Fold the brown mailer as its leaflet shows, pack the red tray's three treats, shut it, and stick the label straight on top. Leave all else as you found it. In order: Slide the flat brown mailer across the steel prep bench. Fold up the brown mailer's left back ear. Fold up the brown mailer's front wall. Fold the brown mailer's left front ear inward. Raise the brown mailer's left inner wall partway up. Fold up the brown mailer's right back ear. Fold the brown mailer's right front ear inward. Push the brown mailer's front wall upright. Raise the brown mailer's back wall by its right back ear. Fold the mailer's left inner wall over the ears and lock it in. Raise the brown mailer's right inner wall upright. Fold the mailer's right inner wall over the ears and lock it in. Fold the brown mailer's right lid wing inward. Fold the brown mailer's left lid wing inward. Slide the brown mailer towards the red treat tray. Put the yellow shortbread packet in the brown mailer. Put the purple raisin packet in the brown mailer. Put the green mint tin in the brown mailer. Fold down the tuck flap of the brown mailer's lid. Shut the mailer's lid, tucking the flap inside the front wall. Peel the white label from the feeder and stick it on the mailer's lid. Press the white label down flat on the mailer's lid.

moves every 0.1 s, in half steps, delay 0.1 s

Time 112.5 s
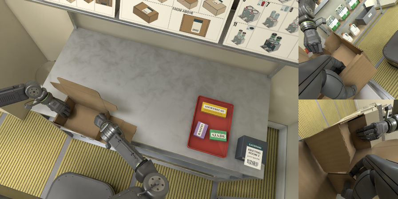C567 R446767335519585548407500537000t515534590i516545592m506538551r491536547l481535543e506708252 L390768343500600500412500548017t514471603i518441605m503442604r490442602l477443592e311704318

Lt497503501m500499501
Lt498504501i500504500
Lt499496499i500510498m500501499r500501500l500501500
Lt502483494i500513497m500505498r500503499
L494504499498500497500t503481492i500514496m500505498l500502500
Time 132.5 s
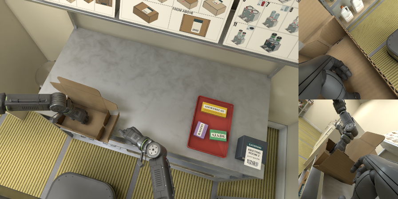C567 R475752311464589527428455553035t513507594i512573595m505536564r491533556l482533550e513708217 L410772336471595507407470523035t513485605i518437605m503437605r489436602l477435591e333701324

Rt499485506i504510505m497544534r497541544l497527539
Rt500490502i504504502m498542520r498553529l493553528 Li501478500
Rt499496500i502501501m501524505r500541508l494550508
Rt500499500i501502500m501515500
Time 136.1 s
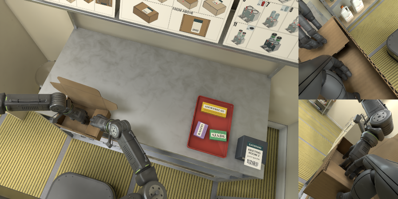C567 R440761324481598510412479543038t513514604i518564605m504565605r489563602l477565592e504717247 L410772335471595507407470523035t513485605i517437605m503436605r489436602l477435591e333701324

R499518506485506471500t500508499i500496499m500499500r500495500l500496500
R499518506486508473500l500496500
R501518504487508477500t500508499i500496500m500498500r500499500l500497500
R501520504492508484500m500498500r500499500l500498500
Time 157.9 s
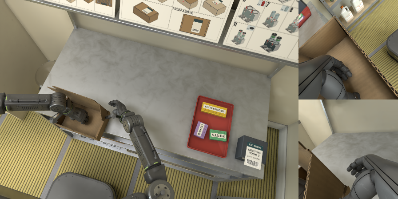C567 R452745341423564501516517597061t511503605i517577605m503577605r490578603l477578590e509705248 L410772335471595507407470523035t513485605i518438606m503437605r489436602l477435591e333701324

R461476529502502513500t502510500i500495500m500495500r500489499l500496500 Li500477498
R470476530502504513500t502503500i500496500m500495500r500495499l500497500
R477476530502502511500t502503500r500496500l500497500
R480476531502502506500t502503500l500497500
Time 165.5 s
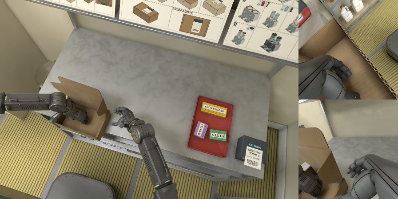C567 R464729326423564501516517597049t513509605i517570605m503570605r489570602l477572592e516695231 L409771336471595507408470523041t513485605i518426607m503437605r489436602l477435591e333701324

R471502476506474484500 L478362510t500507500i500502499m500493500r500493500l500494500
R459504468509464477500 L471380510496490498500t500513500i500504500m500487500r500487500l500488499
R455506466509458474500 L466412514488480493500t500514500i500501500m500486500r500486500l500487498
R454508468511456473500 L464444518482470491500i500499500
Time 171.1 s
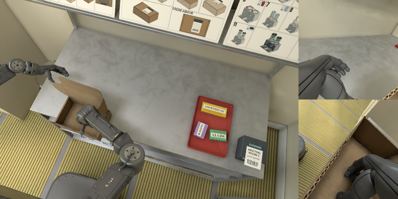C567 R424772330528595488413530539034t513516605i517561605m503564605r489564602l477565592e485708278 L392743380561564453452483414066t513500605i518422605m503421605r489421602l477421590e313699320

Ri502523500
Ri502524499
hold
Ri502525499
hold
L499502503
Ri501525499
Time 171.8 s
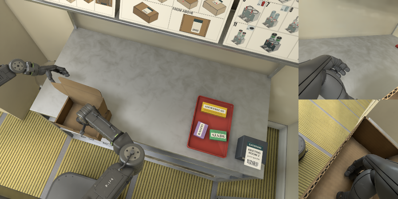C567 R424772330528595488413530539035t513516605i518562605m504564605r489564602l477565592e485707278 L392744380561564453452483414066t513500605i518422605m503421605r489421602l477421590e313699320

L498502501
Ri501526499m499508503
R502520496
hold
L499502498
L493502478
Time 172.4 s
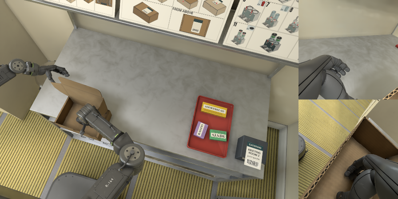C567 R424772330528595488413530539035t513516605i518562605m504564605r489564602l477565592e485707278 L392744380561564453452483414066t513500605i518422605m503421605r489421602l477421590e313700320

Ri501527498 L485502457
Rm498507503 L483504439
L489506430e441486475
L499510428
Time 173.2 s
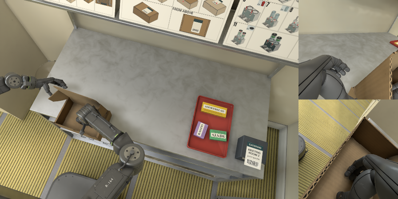C567 R424772330528595488413530539034t513516605i517562605m503563606r489564602l477565592e485708278 L392745362561564454453483414063t511497605i518422605m503421605r489421602l477421590e300697314

L556480483497500495500t502489500i500512500m500512500r500512500
L551478497493498490500t502489500i500511500m500512500r500512500l500506500
Rm499508502 L546476503494498487500i500503500m500501500r500505500l500501500
L537478508495496489500t503480497i499509499m500503499r500504500l500503500
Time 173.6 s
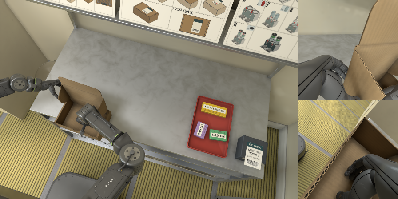C567 R424772330528595488413530539035t513516605i518563606m503564606r489564602l477565592e485708278 L401742359563561452452483414042t510489604i518435605m503434605r489434602l477433592e303696316

Rm499507502 L534476511497498492500t505469492i499515497m500507498
L533478513r500504500l500504500
Rm500507501 L533482516t503483495i500513498m500508499r500504500l500504500
L523488513t501498500i501507499m500505500r500509500l500508500
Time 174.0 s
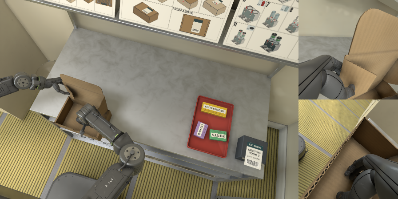C567 R424772330528595488413530539035t513516605i518563606m503564606r489564602l477565592e485708278 L406738361566557452452483414011t512466600i517445604m503440604r489437602l477436592e307697318

Ri501526497 L513494508t500505503i501503500r500508500l500508500
Rm499506501 Lt500505503m500502501r500508500l500507500
Lt500501501i500502500l500505500
Lt502491497i500503500m500502500
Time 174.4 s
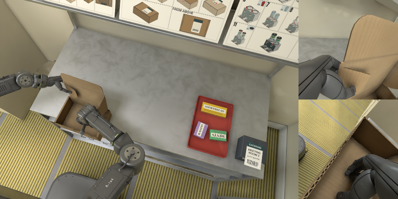C567 R424772330527595488413530539036t513516605i518564605m503564605r489564602l477565592e485708278 L409737362566557452452483414012t512471603i518449604m503444604r489447602l477445592e309696319

Ri501525498 Lt502492497l500501500
Rm500505502 Lt502491497i500504499m500503499r500502500l500502500
Li499505499l500502500
Ri501524499 Lm500502500r500502500
Rm499504502 Ll500501500
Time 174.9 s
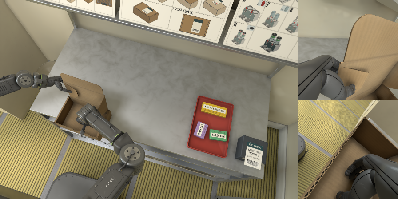C567 R424772330527595488413530539036t513516605i518564605m503564605r489564602l477565592e485708278 L409737362567557452452483414006t512468602i517450604m503448604r489450602l477448592e309697319

Lt501493498i500505498m500501500r500501500l500501500
Ri500523499 Lm500502500r500501500l500501500
Li500505498r500501500l500501500
Rm500504501 Lt501492498r500501500l500501500
Ri501523499 Li500506499r500501500l500501500
Lm500501500r500502500l500501500
Li500507498l500501500
Lt501488496i500509497m500502500l500501500
Lt501484494i499510496m500503499r500504498
Ri500522499 Lt501483493i499510496
Rm500503501 Lt501482492i499512495m500504498l500502500
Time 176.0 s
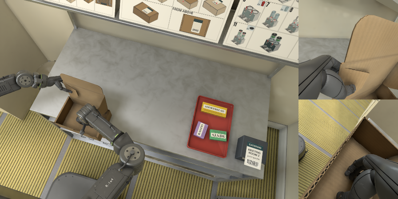C567 R424772330527595488413530539035t513516605i518563605m503564605r489564602l477565592e485708278 L408737362567557452452483414003t512467603i518452604m503451604r489453602l477452592e309696319

Lr501503499
Lm500503499
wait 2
Lt501491497i500506498m500502500r500502499
Ri500521500 Lt500501500i500501500m500500499r499500500
Li500499500m500499500r500499500l500499500
Rm500503501 Lt500501500i500498500m500498500r500498500l500498500
Lt500501500i500497500m500497500r501497500l500497500
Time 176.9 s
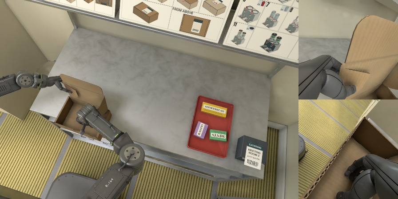C567 R424772330527595488413530539035t513516605i518563605m503564606r489564602l477565592e485708278 L408737362567557452452483414006t512470604i518451605m503451604r489453602l477453592e309696319

Lt500502500i500497500m500497500r500497500l500496500
Lt500509500i500491501m500491501r500490500l500491500
Rm500502500 Lt500512500m500491501l499488500
Lt501511500i500493500r500492500l500489500
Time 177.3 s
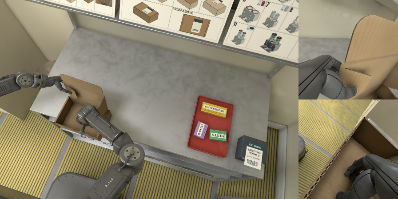C567 R424772330527595488413530539035t513516605i518563606m503564606r489564602l477565592e485708278 L408737362566557452452483414016t512475604i518446605m503446604r489447602l477448592e309697319

Ri501522499 Lt501508500r500495500
Lm500499500
Ri501523499 Lt502501500
L498500497t502505499i500494500m500493500r500494500l500494500
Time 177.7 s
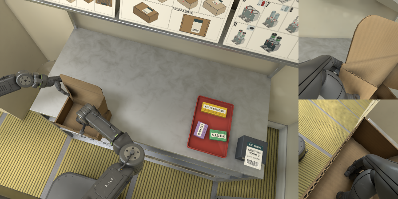C567 R424772330527595488413530539035t513516605i518562605m503564605r489564602l477565592e485708278 L408737363566557452452483414035t512488604i518439605m503440605r489439602l477437592e309697319

Rm500501501 L493502493t502508499i500491500m500491500r500491500l500493500
L488504489t501508499l500495500
L484504487t501505500l500496500
Rm500500501 L483504485t501502501
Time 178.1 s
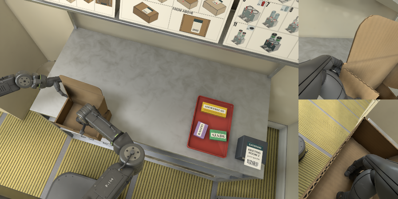C567 R424772330527595488413530539035t513516605i518562605m503564605r489564602l477565592e485708278 L407737362567557452452483414051t513495603i518432605m503432605r489431603l477431592e308696318

Ri500524498 L483504485t501499501
L478504489t500497501
Rm499500500 L467504494501500504500e475488488
L451502502503502508500t499496500
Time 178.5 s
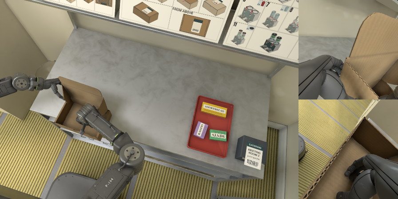C567 R424772330527595488413530539035t513516605i518563605m503563605r489564602l477565592e485708278 L404738359567557452452483414053t514496604i518431605m503431605r489430602l477428592e305696317

L438500508505502511500t499496500
Rm500501501 L424490509505502511500
L412476502504502509500
L404460491
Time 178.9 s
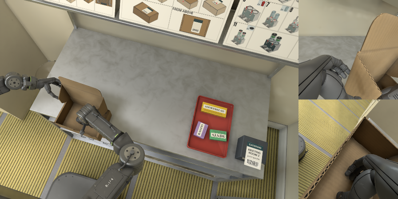C567 R424772330527595488413530539035t513516605i517563604m503563605r489564602l477565592e485708278 L395738360563561453453483414049t513492604i518430605m503431605r489430602l477428592e299694314

L400446478502502503500
Ri501523500 L417448477
Rm501502501 L447464483
Ri501522500
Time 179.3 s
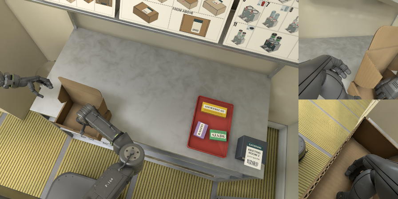C567 R424772330527595488413530539035t513516605i518563605m503563605r489564602l477565592e485708278 L379731358562564454453483413048t513491604i518430605m503431605r489429602l477428592e288690306

L494494499
hold
hold
R507478488 L493494497512504507500t500499500i500501500m500501500r500505500l500505500
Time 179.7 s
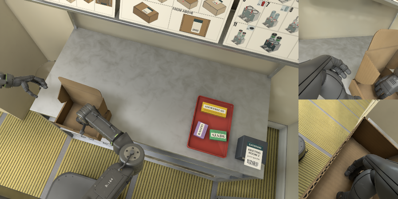C567 R424772330527595488413530539035t513516605i518563605m504563606r489564602l477565592e485708278 L376729357561564454452483414048t513491604i518430605m503431605r489429602l477428592e286689304

R510434479m500502500 L487486495525510515500t500491500i499505500m500502500
R514394471m499500500 L482480491535514520500t500498500i500502500r500501500l500501500
R520376465500498500500i500493500 L480476485539514522500t500494500i500503500m500502500r500501500l499500500e482472484
R532396461504492509500i499482501m500499500 L479476483541514521500t501484497i500509499m500506499
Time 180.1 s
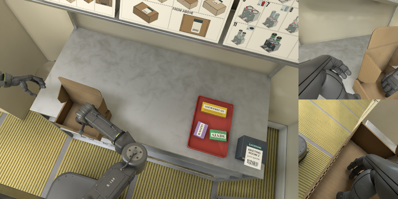C567 R425765328528595487413531539046t513516605i518584605m504565606r489564602l477565592e488704277 L374728357556572458450489414041t513487604i518434605m503432605r489433602l477432592e284687303

R545430462505482521500i499482501 L480476485541516521500t500498500i500501500m500501500l500501500
R557462463507476532500i500490500 L479480487539516522500t500505500m500500501
R564482463508472536500 L479480487540516523500
R567496464510472536500 L478480486540514523500
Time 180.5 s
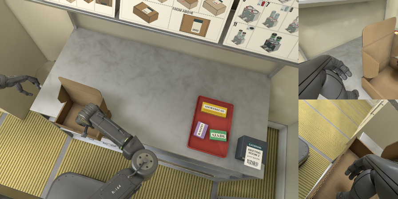C567 R430751322521598492408522532036t513516605i518565606m504564606r489564602l477565592e498699270 L370724355543586472443502418034t513482604i518436605m503435605r489434603l477432592e281684299

R564510466511474534500 L478480486541514521500
R548534475507482524500 L478480486541516521500
R530560484 L479482487538514520500
R516578492 L486486490527510515500
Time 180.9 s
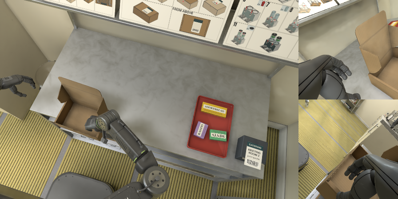C567 R440752317503600500402503519036t513516605i518564606m504564606r489564602l477565592e506702256 L366722354531595490436513424039t513486604i518435605m503434606r489434603l477432592e278682295

R507582495
R503560498
R501534497
hold
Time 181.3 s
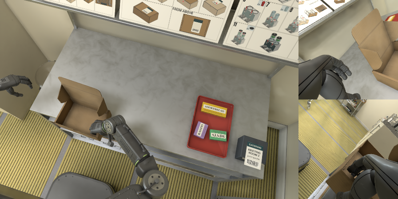C567 R442764317500600499402500518036t513516605i518564606m504564606r489564602l477565592e505707255 L364720353524597501432518429040t513486604i518435605m503434606r489434603l477432592e276681293

Rt500503500i500496500m500496500r500498500l500497500
Rt500505500i500494500m500494500r500495500l500495500
Ri500493500m500494500
Rt500505500i500493500m500494500r500495500l500495500
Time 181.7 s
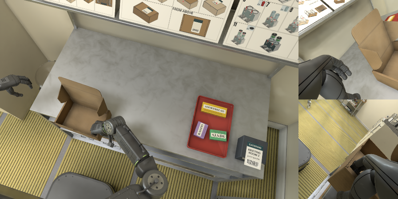C567 R442766316501600500402501518030t513518605i518560606m504560606r489561602l477563592e505708254 L364720353524597501432517429040t513487604i518435605m503434606r489434603l477432592e276681293

Rt500505500i500493500m500494500r500496500l500495500
Rt500505500i500493500m500494500r500496500l500495500
Rt500505499i500493499m500494499r500496500l500495500
Rt499505499i500492499m500494499r500495500l500495500
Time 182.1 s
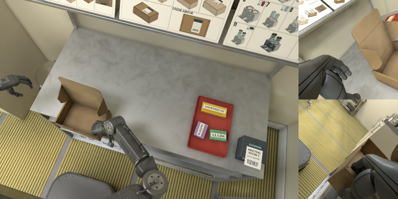C567 R442766316501600500402501518016t513524605i518552606m504553606r489556602l477556592e505708254 L364720353524597501432517429040t513486604i518435605m503434606r489434603l477432592e276681293

Rt499505500i500493500m500494500r500495500l500495500
Rt500499500i499500500m500495500r500495500l500494500
Ri499500499m500495500r500495500l500494500
Rt500508498i499491497m500499499r500492500l500492500
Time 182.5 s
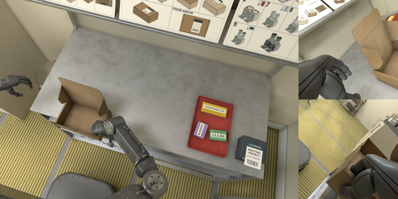C567 R442766316501600500402501518008t513526605i518548607m504546606r489550602l477550592e505708254 L364720353524597501432517429040t513487604i518435605m503434606r489434603l477432592e276681293

Rt502522493i499488495m500497498r500491500l500493500
Rt504533486i499484493m500494496
Rt504534483i499483492
Rt504534483i499481491m501493496r501495497l500498500
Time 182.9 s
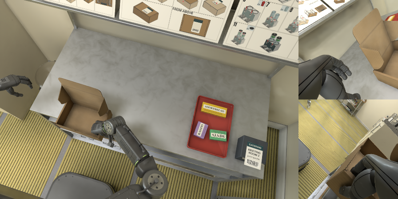C567 R442766316501600500402501518004t513527605i517544606m503543604r489542603l477542592e505708254 L364720353524597501432517429040t513486604i518435605m503434606r489434603l477432592e276681293

Ri498479490m501492496r502493497
Rt503532484i498479490
Rr501494497l501498499
hold
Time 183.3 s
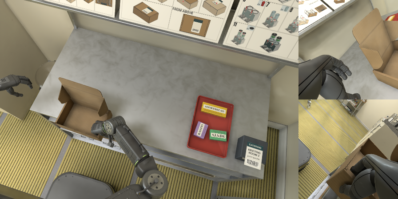C567 R442766316501600500402501517004t513528605i518545606m504544604r490541603l477540592e505708254 L364720353524597501432517429040t513486604i518435605m503434606r489434603l477432592e276681293

hold
hold
hold
L499498496
hold
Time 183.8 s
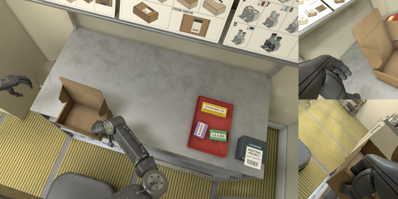C567 R442766316501600500402501517004t514528605i518545606m504543604r489541602l477539592e505708255 L364720353524597501432517429040t513486604i518435605m503434606r489434603l477432592e276681293

hold
hold
hold
B501494503
B503484508
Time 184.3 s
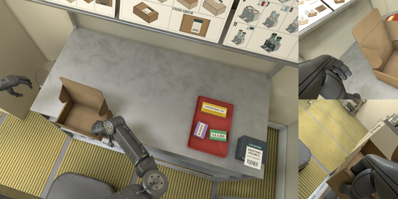C567 R442766316501600500402501517004t514528605i518545606m504543604r489541602l477539592e505708255 L364720353524597501432517429040t513486604i518435605m503434606r489434603l477432592e276681293

B505472514
B507462519
B509453524
B511445528
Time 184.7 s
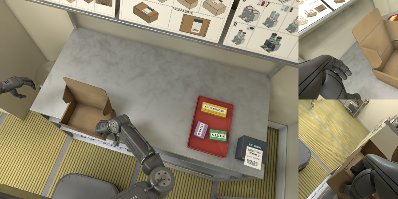C567 R449766318501600500401501514004t514528605i518545606m504543604r489541602l477539592e514708258 L369720351524597502434518427040t513487604i518435605m503434606r489434603l477432592e284681288

Rt501533483r502494497l499500500 B512439531
B513436533
L503498498 B514435533
Rt501532484l501499500 B514435533
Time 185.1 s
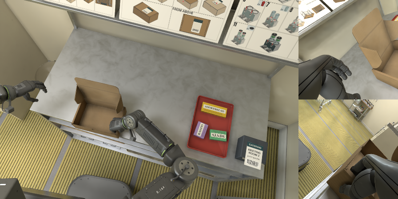C567 R465766321501600500400501505004t513528604i518545606m504543604r489541602l477540592e536708268 L383720347524597504441517421040t513487604i518435605m503434606r489434603l477432592e304681277

B512438531
B511443529
B510450525
B508459521
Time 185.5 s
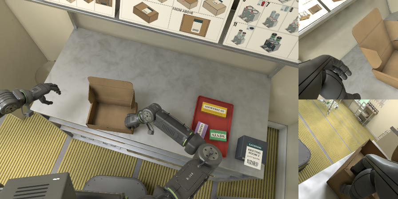C567 R483766327500600500400500496004t513528605i518545606m504543604r489541602l477539592e558708280 L399720345523597506449517416040t513487604i518435605m503434606r489434603l477432592e326681267

B506469516
B504479511
hold
hold
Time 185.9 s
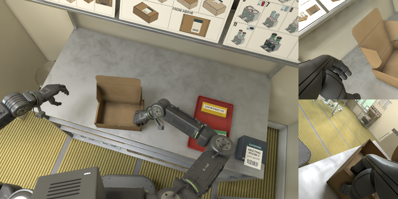C567 R492766330500600500400500490004t513528605i518545606m504543604r489541602l477539592e569708288 L407720345523597507453517413040t513487604i518435605m503434606r489434603l477432592e338681263

hold
hold
hold
hold
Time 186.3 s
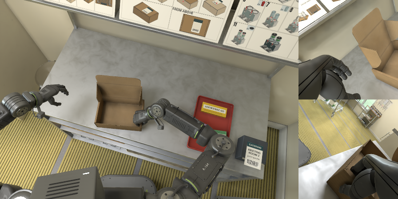C567 R491766330501600500400501490004t513528605i518545606m504543604r489541602l477539592e569708288 L406720344523597507453518413040t513487604i518435605m503434606r489434603l477432592e338681263

R521500513500496500500
R539500525500490500500
R555500538500488500500
R560500541500486500500t500532484i497480491m500493497l499500499
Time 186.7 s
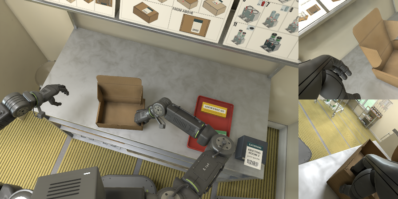C567 R494766332501600500401501488004t513528605i518545606m504543604r489541602l477539592e569708288 L407720344523597507453517413040t513487604i518435605m503434606r489434603l477432592e338681263

R561500543500486500500
R560500541500486500500
R560500541500486500500
R560500541502486499500
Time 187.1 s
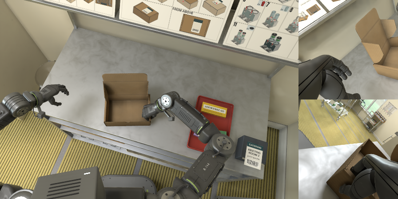C567 R503766339500600499402500480004t513528605i519545606m503543605r489541602l476540591e569707288 L407720344523597507453517413040t513487604i518435605m503434606r489434603l477432592e338681263

R561500543502486499500
R557500541502486499500t499525490i498486494m501495497r501495498e483486524
R542500529500490500500t499509497i499495498m500498499r500498499l500499500
Rt500500499i499501500m500501500r500501500l500501500
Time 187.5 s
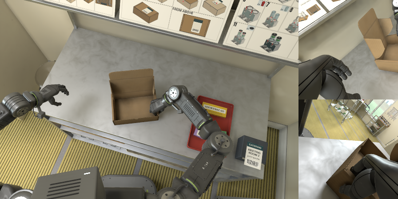C567 R513766346500600500404500472004t513527605i520544606m504543605r489541603l476540591e567707291 L407720344523597507453517413040t513487604i518435605m503434606r489434603l477432592e338681263

Rt500500499i498502501l499502500
Rt500499500i500502501m500502500r500502500l501501499
Rt500499500i500502500m500503500r500503500l500503500
Rt500496500i499506500m500507500r500507500l499507500
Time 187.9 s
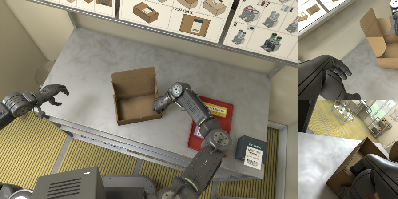C567 R516766348500600500405500470008t513525604i520546607m503545605r489543603l476541591e566705292 L407720344523597507453517413040t513487604i518435605m503434606r489434603l477432592e338681263

Rt500492500i499514499m500511500r500513500l499516501
Rt500489500i499516499m500511500r501515500l500519501
Rt500494500i499511499m500511501r501510499
Rt500499500r500508499l501508500
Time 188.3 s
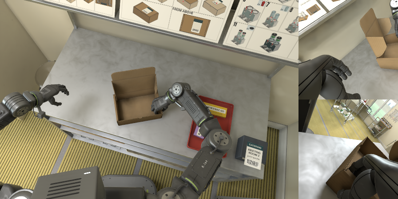C567 R516766348500600500405500470027t513517605i519558606m503555605r489555603l476556592e566705292 L407720344523597507453517413040t513487604i518435605m503434606r489434603l477432592e338681263

Ri499500500m500504500r500504500
hold
hold
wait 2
R502450499e510464508
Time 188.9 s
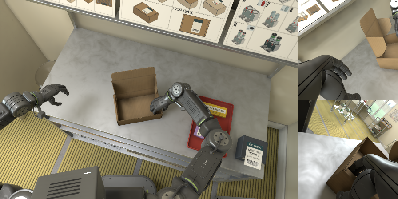C567 R516766348500600500405500470034t513516605i517562606m503562605r490563602l477564592e566705292 L407720344523597507453517413040t513487604i518435605m503434606r489434603l477432592e338681263

R504408499t500498500i500502500m500502500r500502500l500502500e522430507
R514390500500510500500t500493500i500508500m500508500r500508500l500506500e534416496
R529406497498522501500t500487500i500513500m500513500r500512500l500510500e538430484
R544434497498536501500t500484500i500516500m500516500r500515500l500513498e542454469
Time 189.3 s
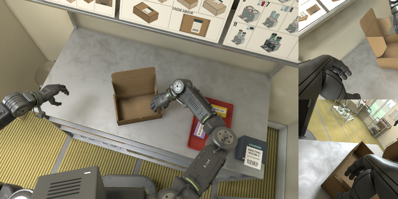C567 R517756348501600500404501471039t513514605i517565606m503565605r490566602l477567592e569697293 L407720344523597507453517413040t513487604i518435605m503434606r489434603l477432592e338681263

R552460498497544502500t500486500i500513500m500513500r500513500l500510497e542472459
R558476499498548504500l500508497e542482455
R560482500498550504500e539492451
R562484499498552504500
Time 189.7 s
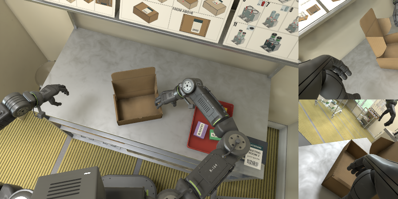C567 R524747348500600499400500493073t513497605i518583606m503582605r490582603l477581589e576691286 L407720344523597507453517413040t513487604i518435605m503434606r489434603l477432592e338681263

R562486499497552502500
R563488500497552502500
R563490500497552502500
R563494500499552503500
